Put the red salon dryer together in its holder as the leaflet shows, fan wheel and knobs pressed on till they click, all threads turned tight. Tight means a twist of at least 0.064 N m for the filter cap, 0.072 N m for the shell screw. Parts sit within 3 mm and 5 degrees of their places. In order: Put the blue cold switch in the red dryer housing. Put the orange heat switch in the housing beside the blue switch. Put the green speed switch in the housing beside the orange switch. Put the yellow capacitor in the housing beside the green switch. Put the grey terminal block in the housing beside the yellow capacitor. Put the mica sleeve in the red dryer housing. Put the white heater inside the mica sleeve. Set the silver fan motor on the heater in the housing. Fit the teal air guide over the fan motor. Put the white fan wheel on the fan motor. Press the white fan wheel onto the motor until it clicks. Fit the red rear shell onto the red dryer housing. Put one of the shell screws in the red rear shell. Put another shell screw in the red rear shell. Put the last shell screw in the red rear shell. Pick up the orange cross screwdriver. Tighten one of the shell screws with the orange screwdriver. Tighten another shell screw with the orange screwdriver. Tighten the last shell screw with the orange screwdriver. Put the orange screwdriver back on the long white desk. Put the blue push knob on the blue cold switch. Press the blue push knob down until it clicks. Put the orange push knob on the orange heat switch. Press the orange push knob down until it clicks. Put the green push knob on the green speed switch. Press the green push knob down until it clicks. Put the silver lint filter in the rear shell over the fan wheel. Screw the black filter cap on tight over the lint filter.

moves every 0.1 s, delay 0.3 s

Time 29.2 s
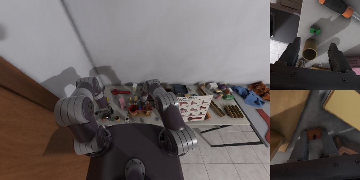C556 R521739361500600500440500580030e528617336 L442717322499600500492500600062e443590317 E500556

hold
R500492499
R500483499
R501470499
R501457499
R500448499500501500500
R500447496500502500500
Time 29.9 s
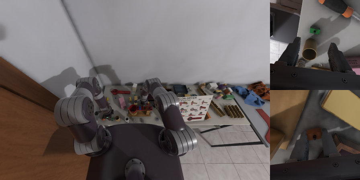C556 R521734361500600500440500580030e528610336 L442717322499600500492500600062e443590317 E500556

R500456489499508500500
R500468481499516500500
R500481471499525500500
R499491464499531500500
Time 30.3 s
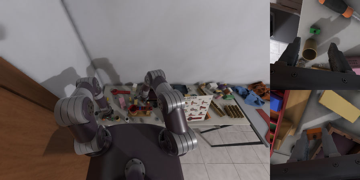C556 R521712360499600502442498582030e529589332 L442717322499600500492500600062e443590317 E500556

R498496465499530500500
R499498471500525500500
R500498479500518500500
R500498487499511500500
